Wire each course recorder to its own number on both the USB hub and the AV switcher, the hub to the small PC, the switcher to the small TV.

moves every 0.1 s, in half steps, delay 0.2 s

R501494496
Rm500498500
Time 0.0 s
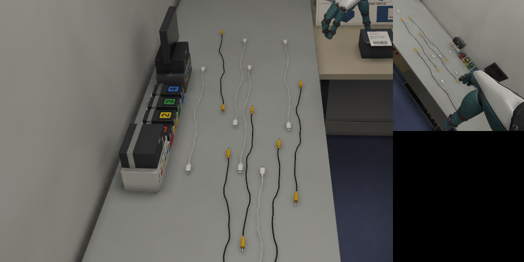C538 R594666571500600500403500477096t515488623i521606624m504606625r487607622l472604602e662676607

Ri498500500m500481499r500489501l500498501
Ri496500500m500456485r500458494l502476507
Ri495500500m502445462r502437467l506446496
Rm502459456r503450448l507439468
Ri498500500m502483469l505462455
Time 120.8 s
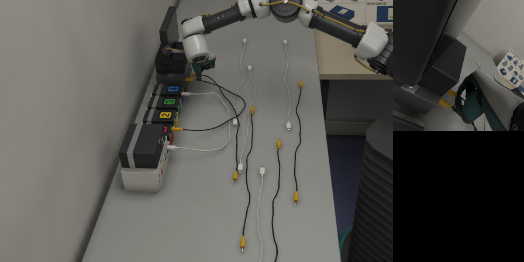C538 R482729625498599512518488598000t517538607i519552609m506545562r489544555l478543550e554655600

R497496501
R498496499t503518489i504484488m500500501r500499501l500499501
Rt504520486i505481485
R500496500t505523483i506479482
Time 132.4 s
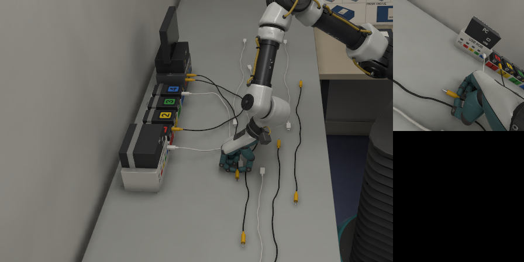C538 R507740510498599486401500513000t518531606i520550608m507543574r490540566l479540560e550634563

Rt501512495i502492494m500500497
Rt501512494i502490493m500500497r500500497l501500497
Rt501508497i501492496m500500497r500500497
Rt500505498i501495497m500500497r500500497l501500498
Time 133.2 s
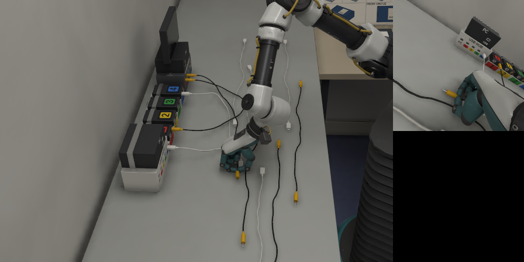C538 R508740510498599486401500513000t518535606i520549608m507543568r490540561l479540555e550634563

R504488501t500504498m500500502r500501501l500500501
R504478501r500501502l500500502
R502472501t501505498m500500502
R502470501t501506497i499494496
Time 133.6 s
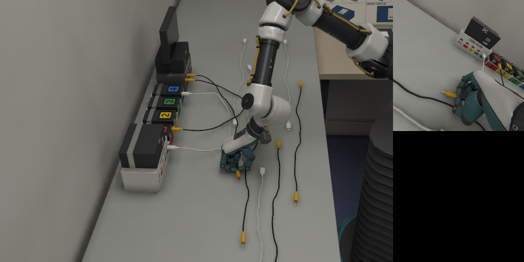C538 R508739510498599486401500513000t517535606i521549608m507544568r490541560l478540554e551633565

R502472501i499493496
R503480499t501507496i499493495m500500499
hold
hold
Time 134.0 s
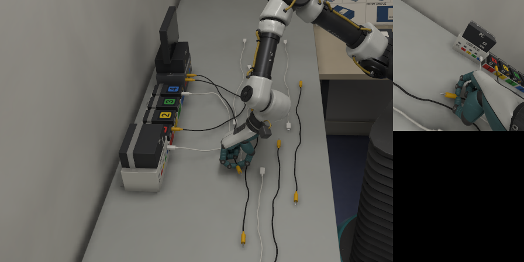C538 R508734510498599486401500513000t517535606i521549608m507544569r490541561l478540555e552632568

Rt501505498i500495497
R504496501
Rm500500501
hold
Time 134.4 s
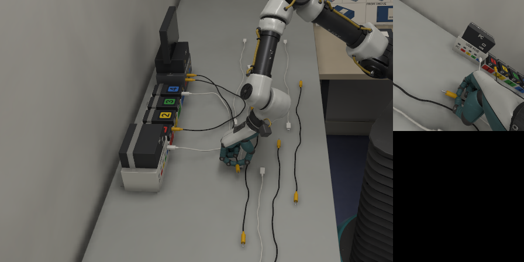C538 R508734510498599486401500513000t516535606i519549608m507544568r490541561l478540555e552632568

Rt502506497i502493495
hold
R507484504499504502500t502508497i502492495
R516460509500510500500
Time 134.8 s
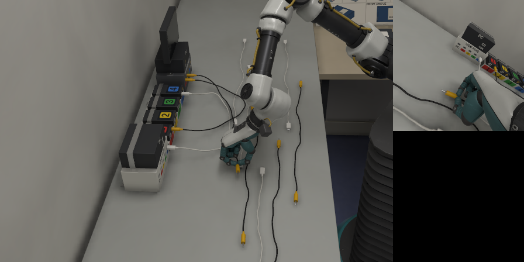C538 R508734510498599486401500513000t517535607i519549608m507543569r490541561l478540555e552632568

R527434519502518501500t502509496i502491494m500500499r500500499l501500499
R539414529502528501500t501510495i502491493
R548406539503538499500
R550402546503546499500t502511494i503490492m500501499r500501499
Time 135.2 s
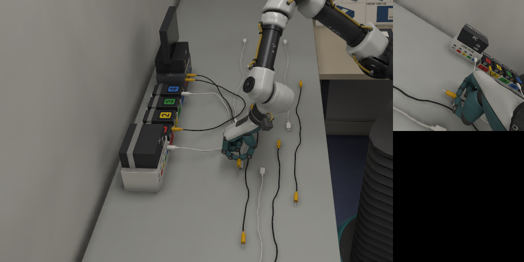C538 R511726512497599487402500522000t517535607i519549608m507543568r490541561l479540555e557628574

R544408552505550497500t502512494i502489492
R537416560505556497500
R523432564503560497500t502513493i503488491m500500501
R506452567503562497500r500499500
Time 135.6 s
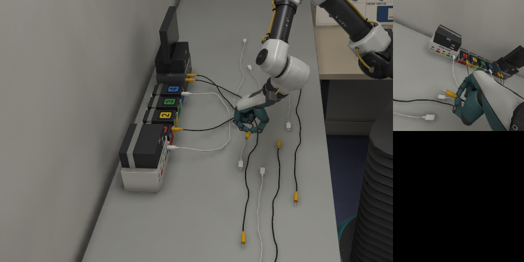C538 R520706523493599491417500555000t517535607i520549608m507544567r490542560l479540554e566621581

R486476571503562497500t502514492i503487490
R466498573504562495500t502515492
R449520572503560497500i503486489
R437538570503556497500t503516491
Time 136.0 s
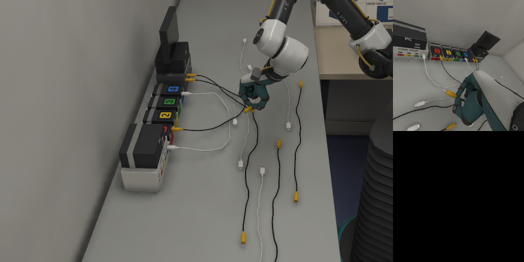C538 R520700536492600494442500582000t517535607i519549608m507544568r490541560l479540554e563626588

R430552568503552497500i504485488
R425558562501548496500t503517490
R423562555501542498500i504484487m500500499
R423562551503536499500
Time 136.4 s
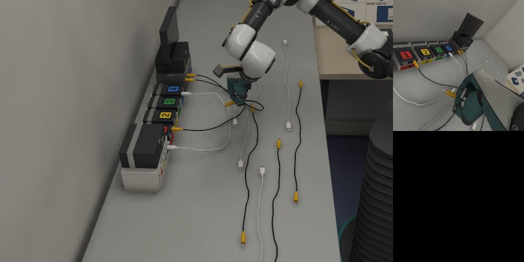C538 R507708549494600498476501597000t517535607i519549608m507544568r490541560l479540554e552641591

R423562549503534499500t503519489i504483486r499501499
R423562544500530500500
R427554537500524500500t503520488i504482485l500501499
R438542528499516502500
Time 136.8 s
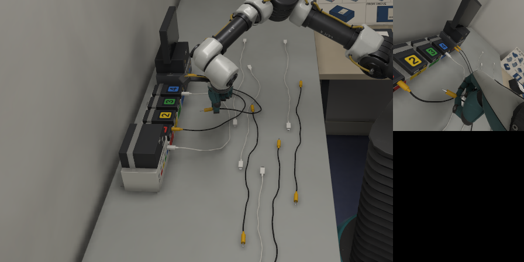C538 R491721559496600500501500600000t517535607i519549608m507544567r490541560l479540554e545648585

R461522517499510502500t504521487i505481484
R483508507
Rt504522486i505480483m499500499r500500499
Rt504521487i505481484m500500497r500501498l500500499
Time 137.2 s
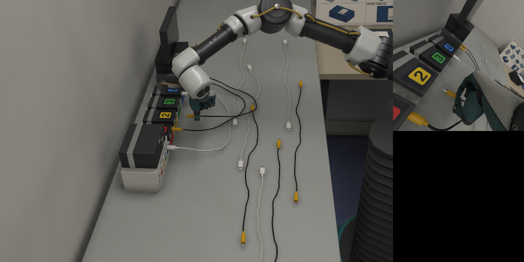C538 R480729565497600500512500599000t517536607i519549608m507544567r490542559l478541554e542652579

Rt503516490i504485488m500500497r500501497l500501498
hold
Rm500501498
Rl500500499
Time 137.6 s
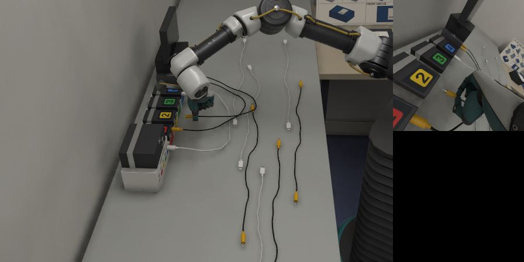C538 R480729565496600500512501599000t517535607i519549608m507544564r490543557l478542552e542652579

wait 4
R506496502
hold
hold
hold
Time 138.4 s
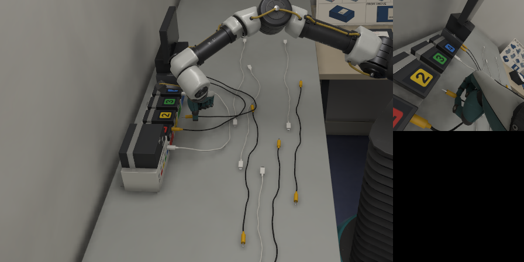C538 R480729565496600500512501599000t517535607i519549608m507545563r490543556l478542551e542652579

R496496505502506501500
R486496510502512501500
R484494512502512501500
R489494509500508500500
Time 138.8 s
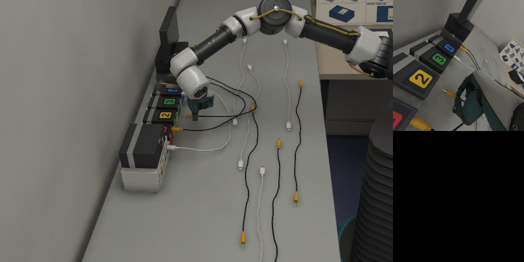C538 R478729566496600501517500599000t517535607i519549608m507545563r490543556l478542551e541653577

R494494504
R497496503
R497496501
R497496501
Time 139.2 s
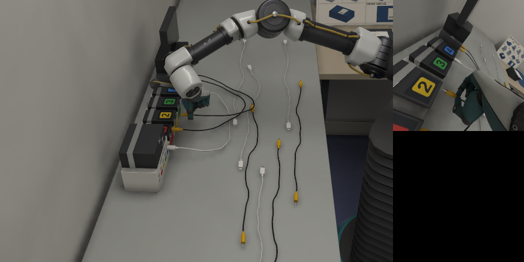C538 R476729567496600501519500598000t517535607i519549608m507545563r490543556l478542551e540654575

R497496501
R497496501
R496496501
R496496501
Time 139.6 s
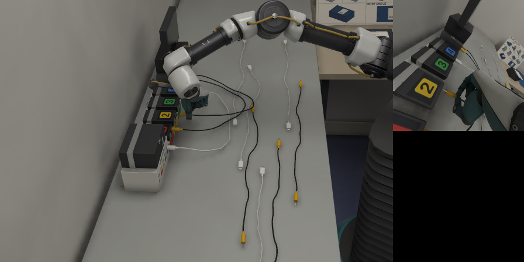C538 R475729567496600501519500598000t517535607i519549608m507545563r490543556l478542551e540654574

hold
Rt503518490i504484487
Rt504521487i505482484
Rt504523484i505479481
Rt505526481i506477478
R497496501t505529477i507475474
R493496502t505530476i507474473
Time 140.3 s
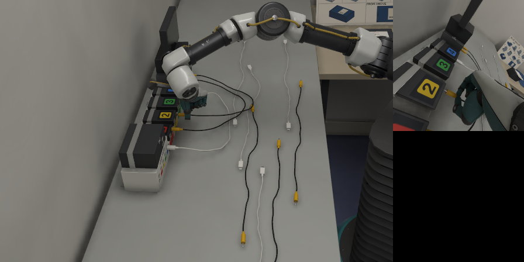C538 R474729567496600501519500598000t517536607i519549608m507545563r490543556l478542551e540655573

R489496503t506530476
R491496501i507474472
R491494501
R491496501
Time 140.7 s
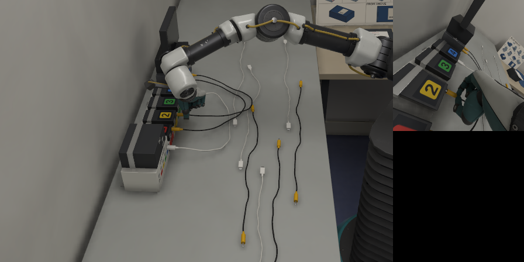C538 R473729567497600501519500598000t516537607i519550608m507545563r490543556l478542551e539656571

R491496503
R493496502
R493494502
R491494503
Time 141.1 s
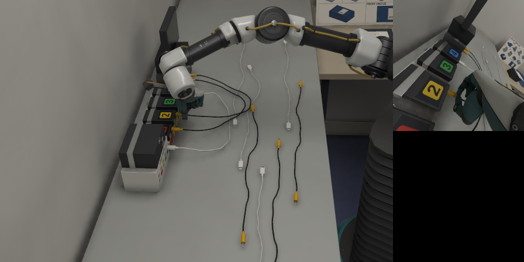C538 R472729567497600501519500598000t516538607i519551609m507545563r490543556l478542551e539657570

hold
R489494503
hold
hold
